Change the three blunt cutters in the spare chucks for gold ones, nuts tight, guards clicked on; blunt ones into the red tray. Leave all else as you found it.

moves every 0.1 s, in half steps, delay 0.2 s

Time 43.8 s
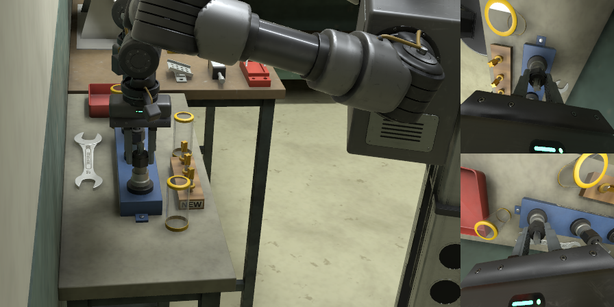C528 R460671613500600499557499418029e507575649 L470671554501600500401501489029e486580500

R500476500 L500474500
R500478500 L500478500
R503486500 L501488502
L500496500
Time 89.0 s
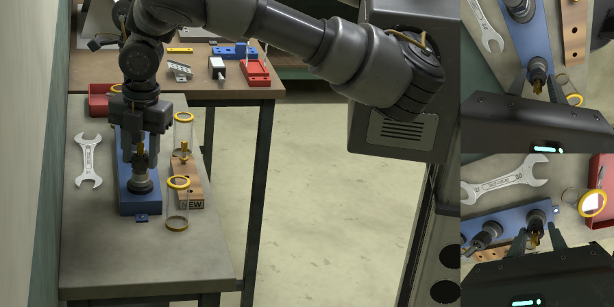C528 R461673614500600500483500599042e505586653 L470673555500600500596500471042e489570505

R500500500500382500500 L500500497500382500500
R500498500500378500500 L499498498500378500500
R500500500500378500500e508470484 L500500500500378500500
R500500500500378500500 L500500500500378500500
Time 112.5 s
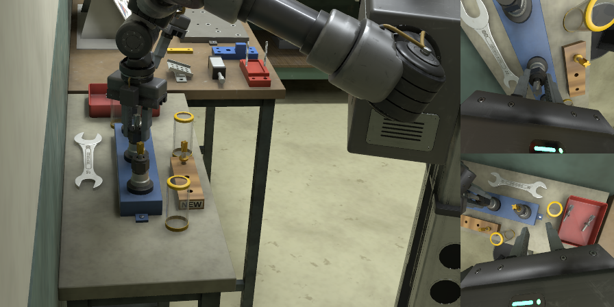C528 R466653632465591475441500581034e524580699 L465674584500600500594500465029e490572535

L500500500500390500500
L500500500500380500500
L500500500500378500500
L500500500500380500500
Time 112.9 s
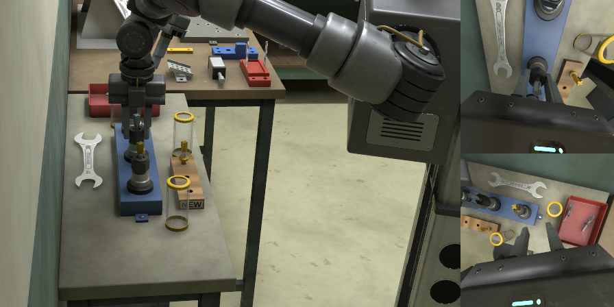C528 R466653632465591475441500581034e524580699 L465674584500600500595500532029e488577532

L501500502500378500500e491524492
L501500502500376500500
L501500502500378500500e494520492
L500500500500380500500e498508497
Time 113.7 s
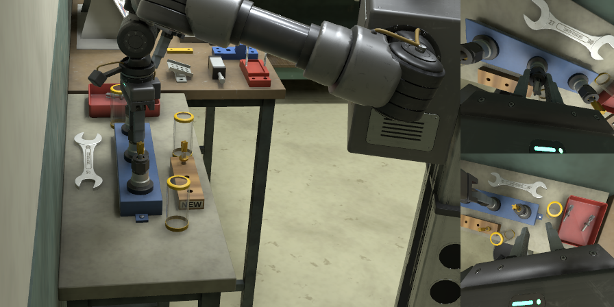C528 R466653632465591475441500581034e524580699 L465674584500600500448500586029e485583530

L500498500500378500500e501496502
L500498500500378500500e500500500
L500498500500378500500e501496502
L500498500500380500500e501496502
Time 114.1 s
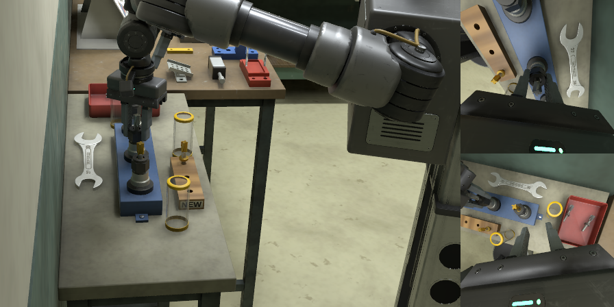C528 R466653632465591475441500581034e524580699 L465674584500600500400500503029e485584529

L500498500500378500500e501496502
L500498500500378500500
L500500500500404500513e499504498
L500500500500452500500
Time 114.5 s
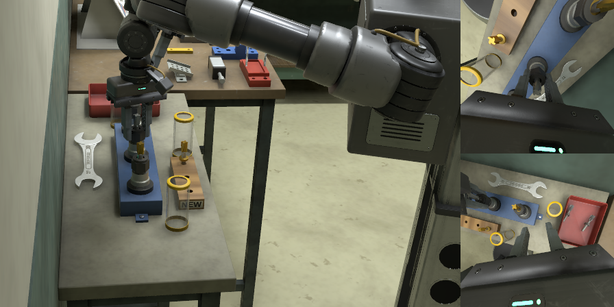C528 R466653632465591475441500581034e524580699 L465674584500600500427500432029e485584529

hold
L503500500
L502500499500526500500
L500500500500574500500
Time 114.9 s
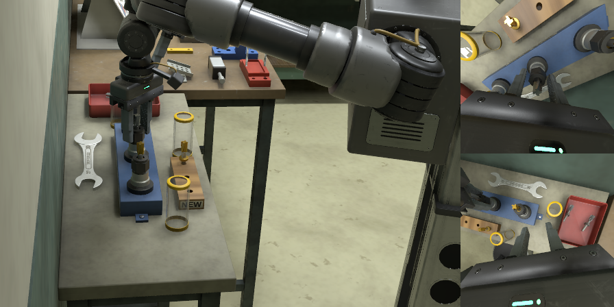C528 R466653632465590475441500581034e524580699 L466674584500600500443500418042e485584529

L500498500500608500500
L502498499500620500500e510470510
L503500500500622500500
L500500500500622500500
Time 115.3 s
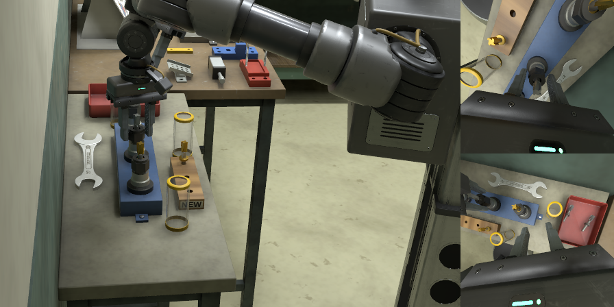C528 R466653632465591475441500581034e524580699 L465674584500600500404500472042e486580531

L500500500500622500500e512472513
L500500500500622500500
L500498500500622500500
L500498500500622500500e506486505
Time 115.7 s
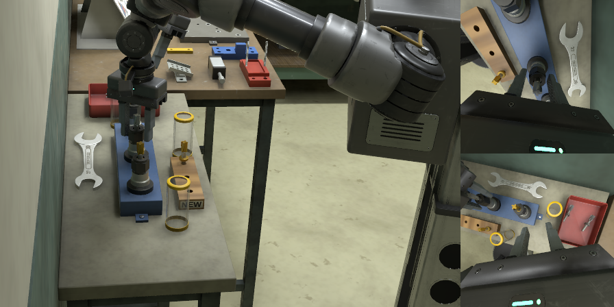C528 R466653632465591475441500581034e524580699 L466674584500600500418500557042e489574534

L500498500500620500500e499500498
L500502497500620500500
L499502498500622500500e502498499
L500498500500622500500e499502496
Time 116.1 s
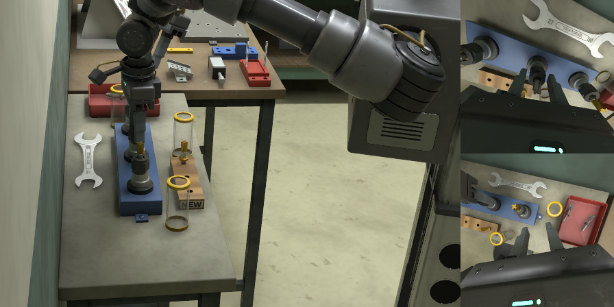C528 R466653632465591475441500581034e524579699 L465674584500600500505500600042e490572535

L501498502500620500500e498504497
L500500500500622500500e500498500
L500500500502624499500e500500500
L500500500502620499500e500500500
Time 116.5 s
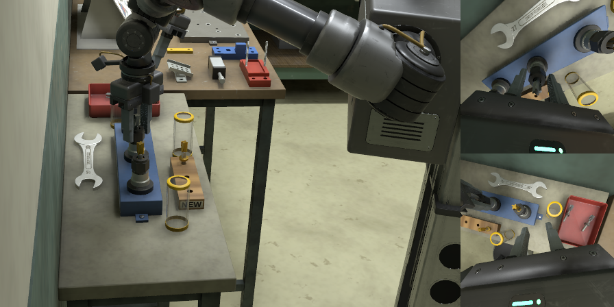C528 R466653632465591475441500581034e524579699 L466674584500600500574500567042e490573534

L500500500500620500500e500500500
L502500499500620500500e499502498
L502500499500622500500e501498502
L500500500500622500500e501498502
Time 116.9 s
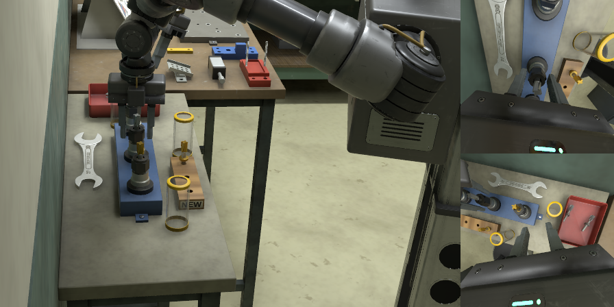C528 R466653632465591475441500581034e524580699 L466674584500600500599500486042e489573534

L500498500500618500500
L500500500500610500500
L500500500500584500500
L500498500500542500500
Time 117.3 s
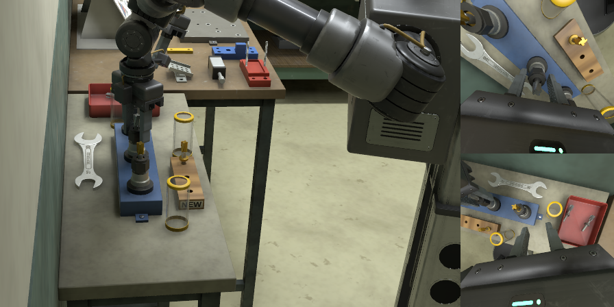C528 R466653632465591475441500581034e524580699 L465674584500600500554500416042e491570536

hold
hold
hold
L500500500500500500460
L501500502500500500460
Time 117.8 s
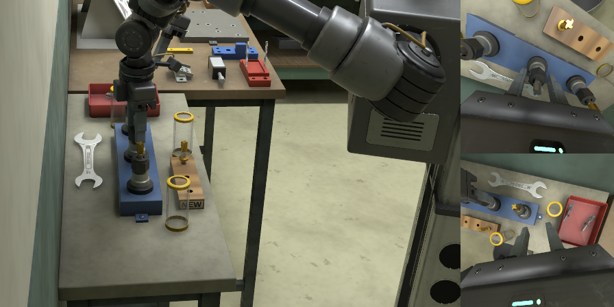C528 R466653632465591475441500581034e524580699 L465674584500600500537500407042e491569537

L503500500500500500462
hold
L503500500500472500500
L503500500500426500500
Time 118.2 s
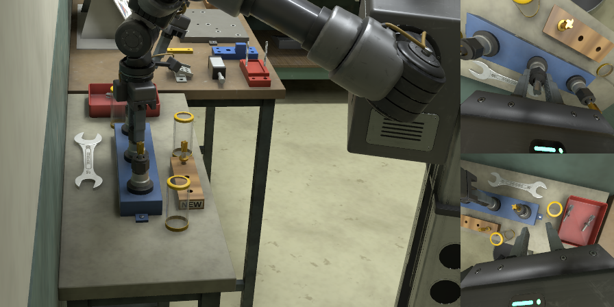C528 R466653632465591475441500581034e524580699 L465674584500600500537500407029e491569537

L501500502500392500500
L501500502500380500500
L501500502500380500500
L501500502500378500500
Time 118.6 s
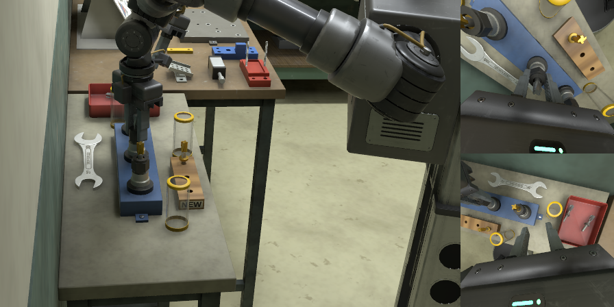C528 R466653632465591475441500581034e524580699 L465674584500600500581500441029e489574534

L501500502500378500500
L501500502500378500500
L501500502501378502500
L501500502501378502500e493522490
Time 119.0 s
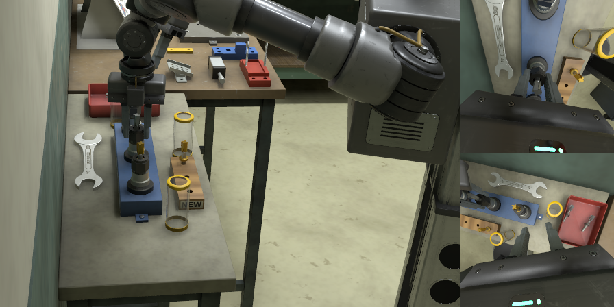C528 R466653632465591475441500581034e524580699 L465673584500600499597500525029e486580531

L501500502500380500500
L500500500500378500500e498508497
L500500500500380500500e500498500
L500500500500380500500e500498500
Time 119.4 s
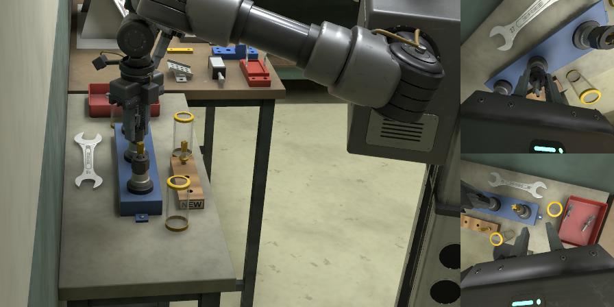C528 R466653632465591475441500581034e524580699 L465673584500600500532500595029e485583530

L500500500500378500500e501496502
L500500500498378501500
L500500500498380501500e501498502
L500500500500382500500
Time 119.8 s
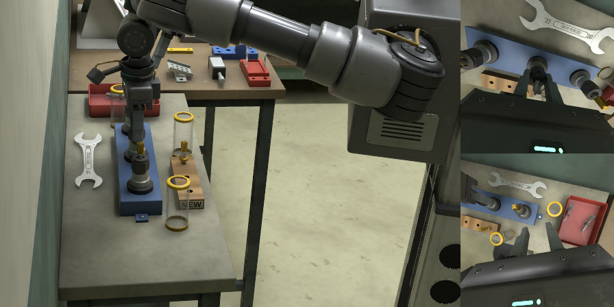C528 R466653632465591475441500581034e524580699 L465673584500600500456500590029e485584529

L500500500500380500500e500498500
L500500500500378500500e501496502
L500500500500408500513e502492503
L500500500500452500500
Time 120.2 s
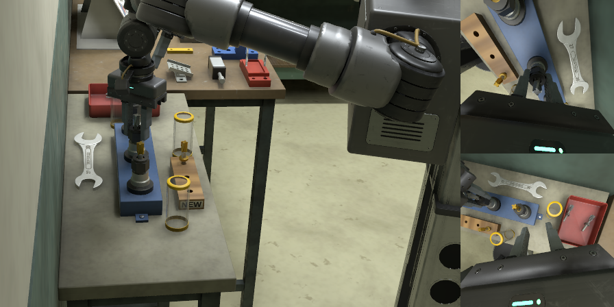C528 R466653632465591475441500581034e524580699 L465673584500600500403500524029e485583529

hold
hold
hold
hold
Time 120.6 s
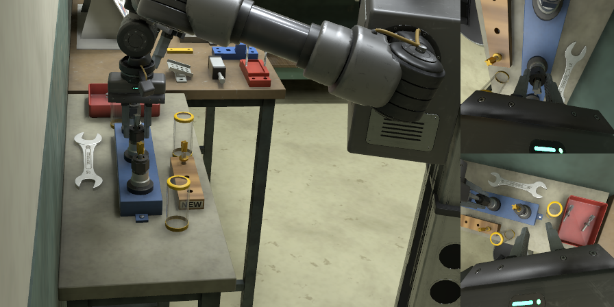C528 R466653632465591475441500581034e524580699 L465673584500600500400500492029e485583530

hold
L502500499
L502500499500526500500
L500500500500574500500
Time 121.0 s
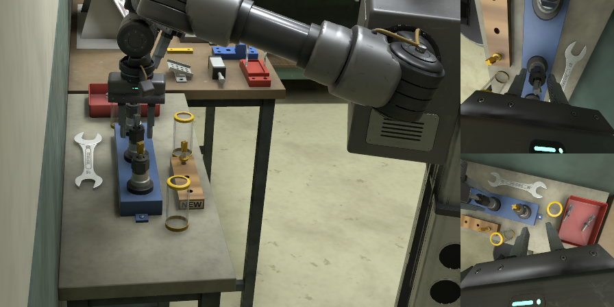C528 R466653632465591475441500581034e524580699 L465673584500600500400500492042e485583530

L500500500500610500500e511470512
L501498502500622500500
L501498502500620500500
L500498500500622500500
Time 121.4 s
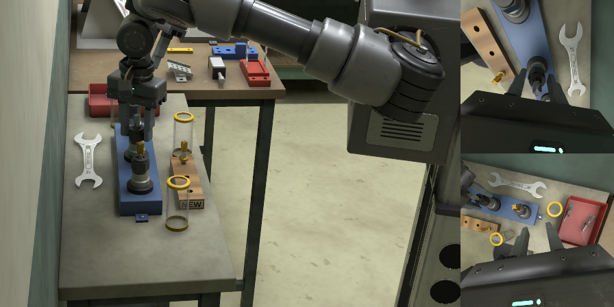C528 R466653632465591475441500581034e524580699 L466673584500600500425500566042e487578532

L499500498500622500500e514470515
L500500500500622500500
L502500499500622500500e505488504
L502498499502622499500e498502494
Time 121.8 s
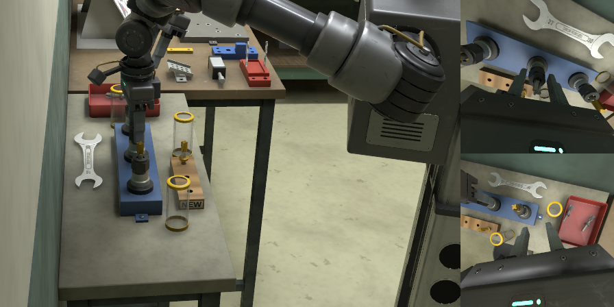C528 R466653632465591475441500581034e524580699 L465673584500600499493501600042e490572535

L500500500502622499500e497504492
L499500498500622500500e500500500
L500500500500620500500e499502498
L501500502500622500500e500500500
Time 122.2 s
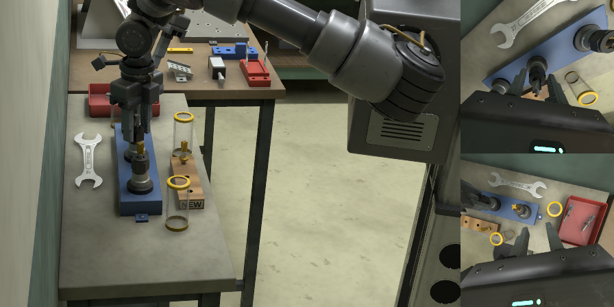C528 R466653632465591475441500581034e524580699 L465673584500600500573500568042e490572534

L501500502500622500500e502496503
L500500500500622500500e500500497
L499500498502620499500e498504497
L499500498502622499500e500498497
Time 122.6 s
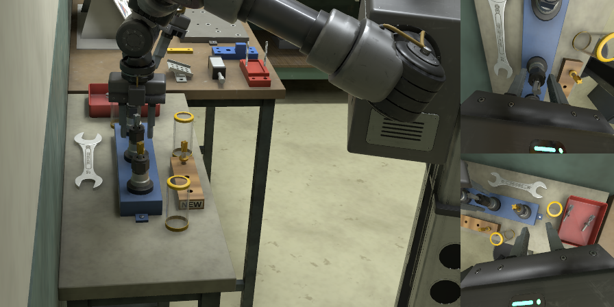C528 R466653632465591475441500581034e524580699 L466673584500600500599500485042e490572535

L500498500500608500500e500498500
L503500500500586500500
L500500500500556500460
L500500500500524500460e500502500
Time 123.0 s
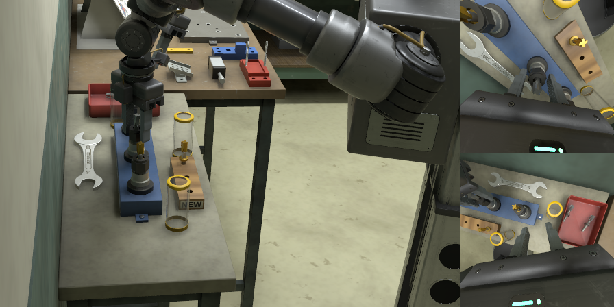C528 R466653632465591475441500581034e524579699 L466673584500600500556500417042e490572534

L500498500500506500460
L500500500500500500464
hold
hold
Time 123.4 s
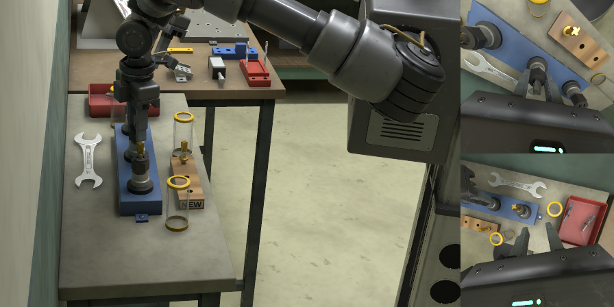C528 R466653632465591475441500581034e524580699 L466673584500600500551500414029e490572534

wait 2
L500500500500450500500
L500500500500402500500
L500500500500382500500
L500500500500380500500
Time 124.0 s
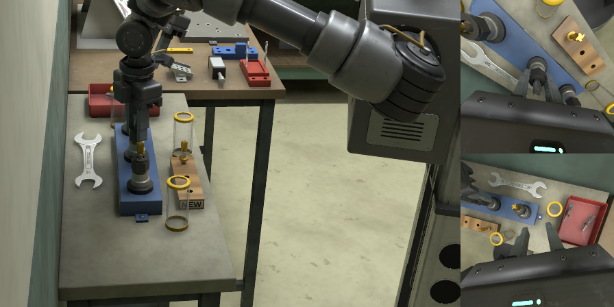C528 R466653632465591475441500581034e524580699 L466673584500600500577500437029e489574533

L500500500500378500500
L500500500500380500500
L500500500500380500500
L502500499500380500500e494520495
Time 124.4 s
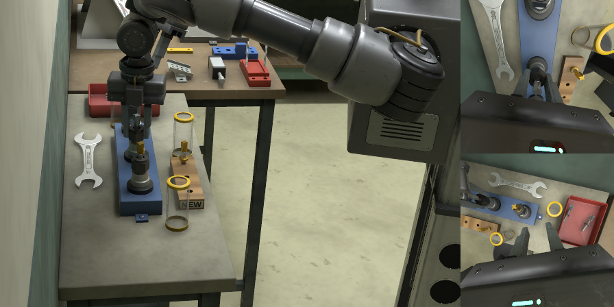C528 R466653632465591475441500581034e524580699 L465673584500600500598500519029e486581530

L502500499500380500500e499504498
L502500499500380500500e500500500
L503500500500382500500e500500503
L503500500500380500500e498504501
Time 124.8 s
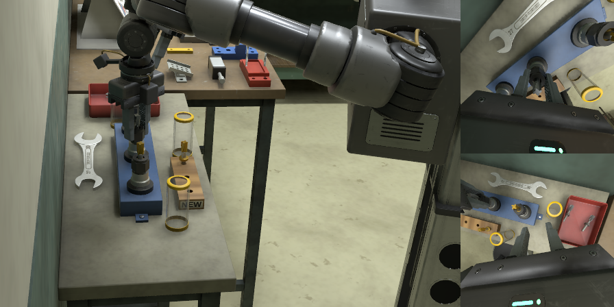C528 R466653632465591475441500581034e524580699 L465673584500600500548500588029e485583529

L503500500500380500500e500502503
L503500500500380500500e501498502
L503500500500380500500e501498502
L503500500500380500500e501498502
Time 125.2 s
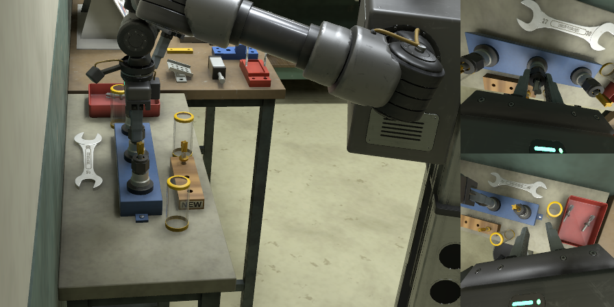C528 R466653632466591475441500581034e524580699 L465673584500600500462500593029e485583529

L501500502500380500500
L501500502500380500500e500502503
L501500502500380500500e501498502
L501500502500388500513e502492503
